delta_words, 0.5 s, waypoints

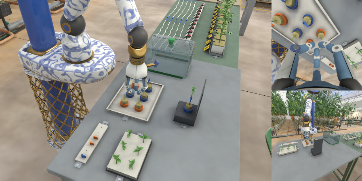R 16 611 720, 0 100 0, -8 0 -100, 12, tips 0 -14 147, 12 7 147, -12 7 147. Base. Camera 719, 2 65 76, 100 -3 0

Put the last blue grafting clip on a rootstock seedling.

R left 86 down 17 near 119 ccw 32 close 1t500500500i500500500m500500500 B500500500
